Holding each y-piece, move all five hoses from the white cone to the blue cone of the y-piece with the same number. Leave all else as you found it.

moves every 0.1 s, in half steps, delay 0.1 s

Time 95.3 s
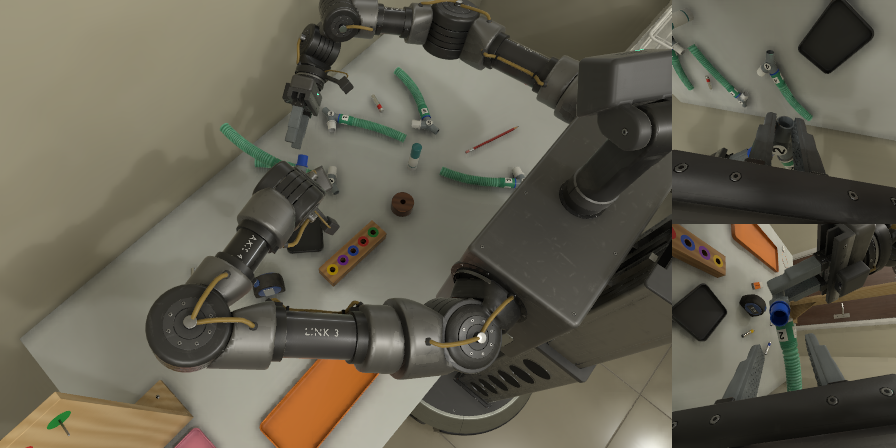C566 R475709390474537411489407465048e558681444 L483717372500583556410524464019e452648281

L500500500
hold
hold
hold
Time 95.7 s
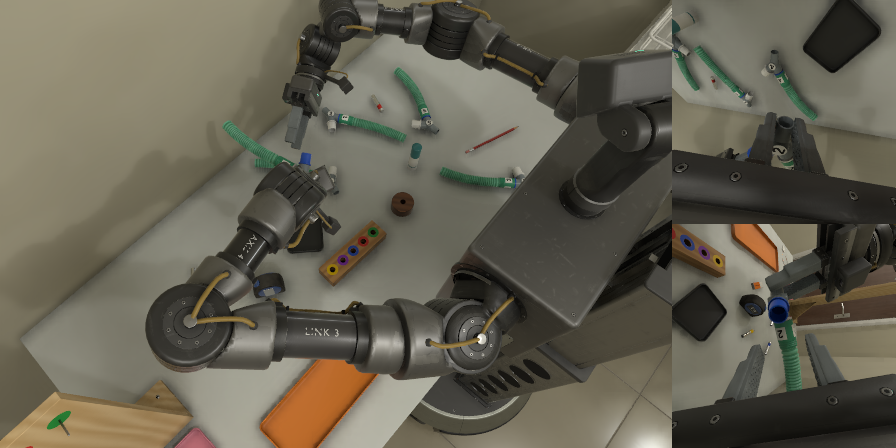C566 R475709390474537411489407465048e558681444 L483717372500583556410525464019e452647281

R495506482
R490512461
R487518447
R485520447502500500500
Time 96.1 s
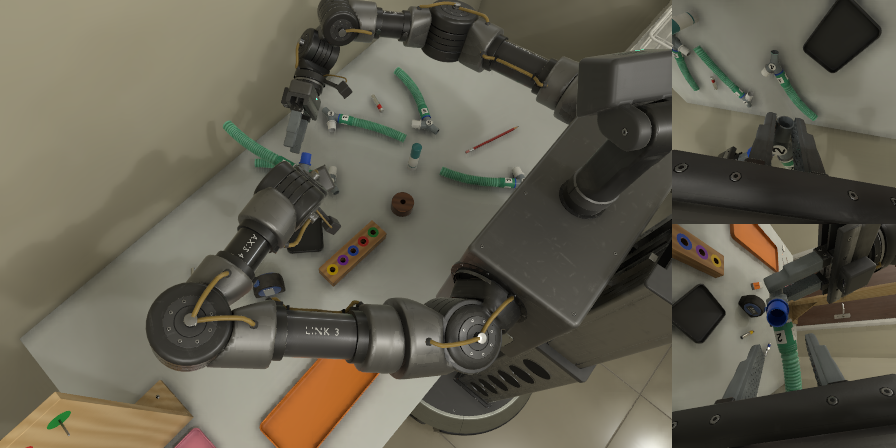C566 R474710387474537411488407465048e557683442 L483717372500583556410525464019e452647281

R487518455
R492512469
R497506484
hold
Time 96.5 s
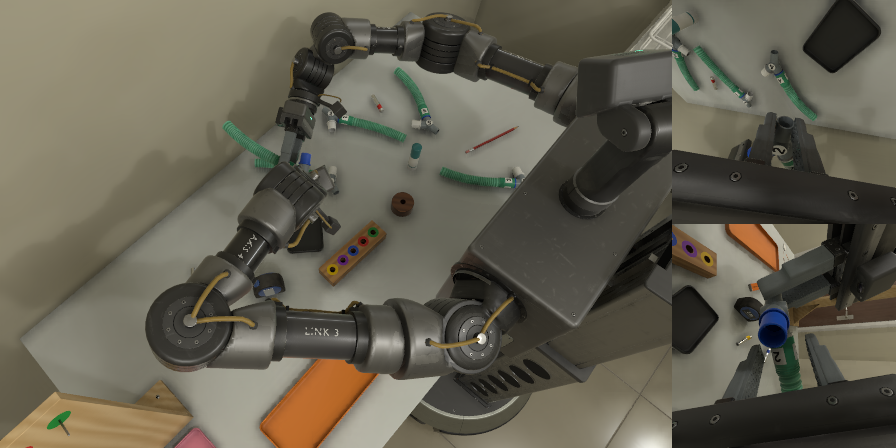C566 R472714378474538411488407464048e554687438 L483717372500583556410525464019e452647281

hold
R500500502500500500460
R500500502500500500460
R500498500500500500460
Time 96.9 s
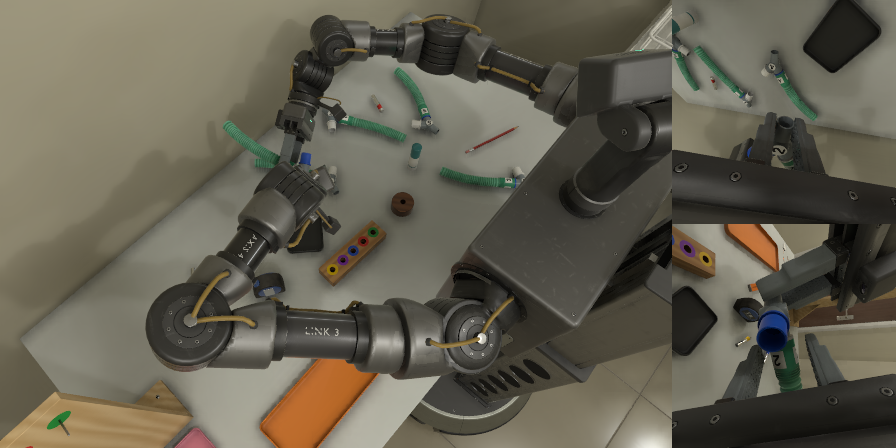C566 R471714377474538411488407464043e554687438 L483717372500583556410525464019e452647281

R500498500500500500465
hold
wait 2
R492500504
R483498509
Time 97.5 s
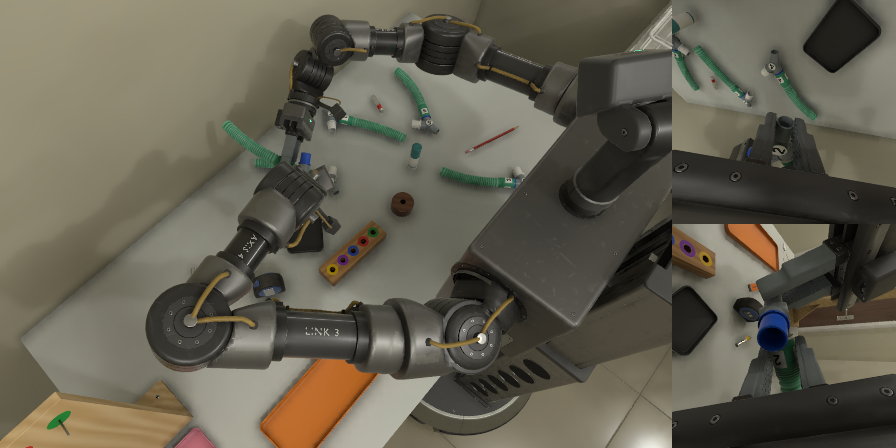C566 R471714377474538411488407464026e554687438 L483717372500583556410525464019e452647281

R475498515500500500500
R473498518
R473496520
R475496520
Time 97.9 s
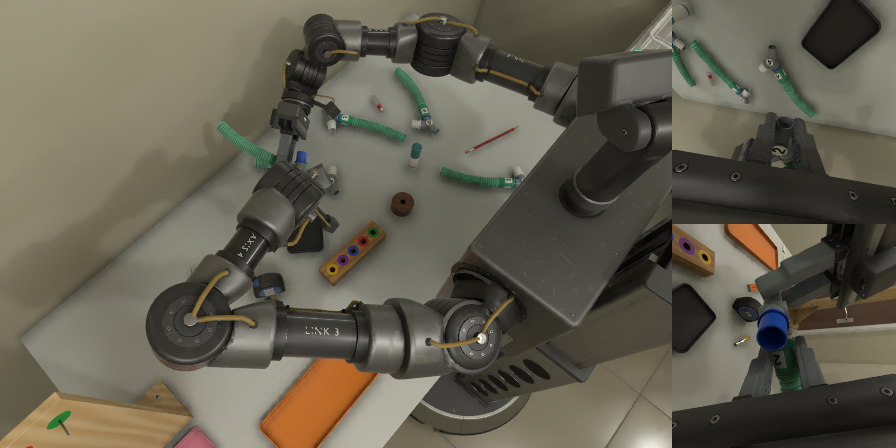C566 R469714378477537410489407465026e550682433 L481717373498582557411524462019e452647281

R479496519
R487498509
hold
hold
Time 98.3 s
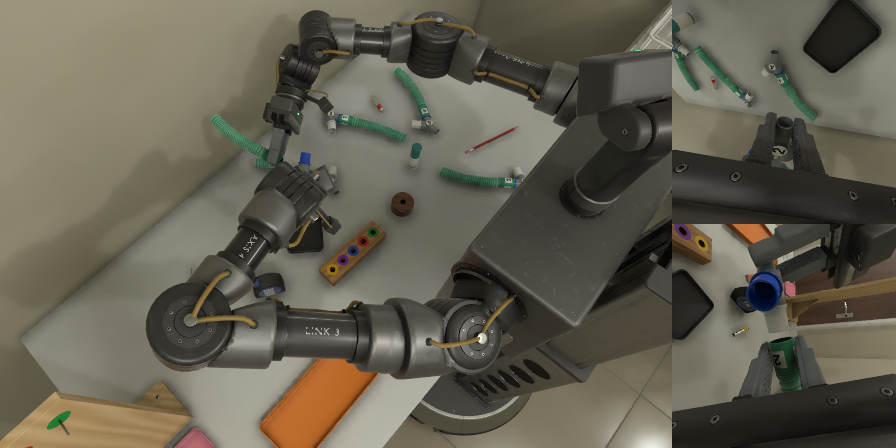C566 R464713381475538411489407464026e547678429 L483717372500583556410525464019e452647281

hold
R500500500
hold
hold
